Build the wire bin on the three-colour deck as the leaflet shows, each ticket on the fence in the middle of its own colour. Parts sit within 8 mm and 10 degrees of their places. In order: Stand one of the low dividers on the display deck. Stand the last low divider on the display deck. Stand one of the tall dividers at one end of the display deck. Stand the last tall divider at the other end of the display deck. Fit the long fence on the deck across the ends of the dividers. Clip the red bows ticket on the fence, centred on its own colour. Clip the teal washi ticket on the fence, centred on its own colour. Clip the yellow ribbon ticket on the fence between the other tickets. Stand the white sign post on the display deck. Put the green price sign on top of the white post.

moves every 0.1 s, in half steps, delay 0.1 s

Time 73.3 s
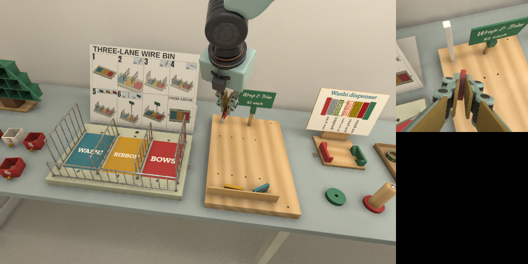C543 R528612403516591537590502456008e566443320

R463488463496464498500
R463488463496464500500
R465490463496464500500
R465492465494464501500
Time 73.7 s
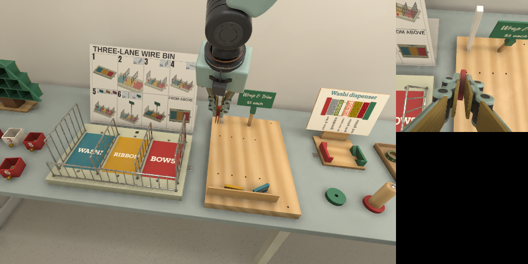C543 R520610395507592538598500482008e567439313

R465490463494464501500
R465492465496464500500
R465492465496464500500
R465492465496464500500
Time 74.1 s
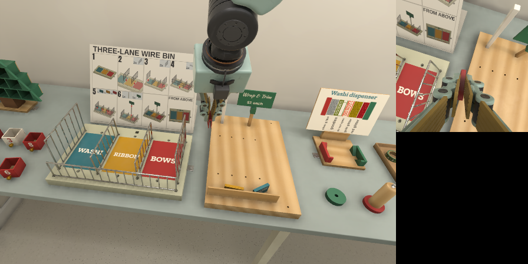C543 R512608387497593537599499510008e568436308

R465490465496464502500
R463490463496464502500
R465492465496462502500
R465492465496462502500
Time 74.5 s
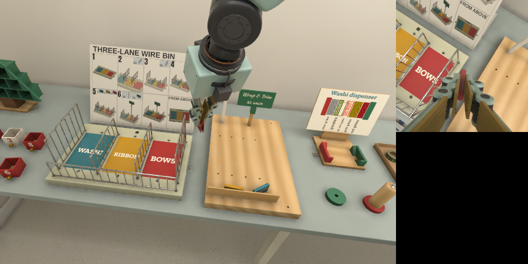C543 R504606379488593534593499537008e569434304

R465492465496464502500
R467492465498466502500
R467494467498466502500
R469492467498466502500
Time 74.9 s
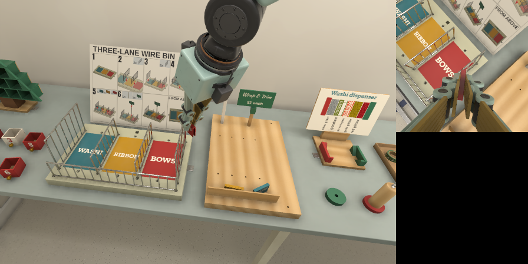C543 R497604372479594528580500561008e571432301

R469492467496468502500
R469494467496468504500
R467496467498468504500
R467496467500468504500
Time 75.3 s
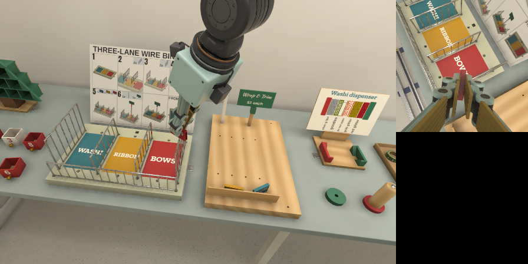C543 R490602364471593522562501578008e571431300

R467498467500466502500
R467502467498466502500
R465510467498466504500
R465516465500464504500
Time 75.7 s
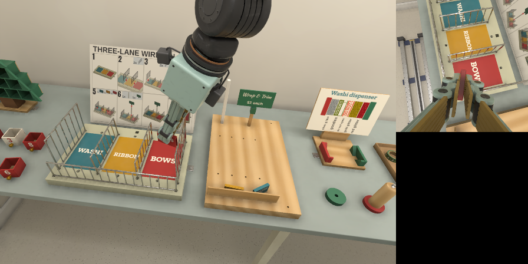C543 R483602357466593515541501591008e570431299

R467530467500466504500
R469544469500468504500
R474556476500474504500
R485566483500482504500
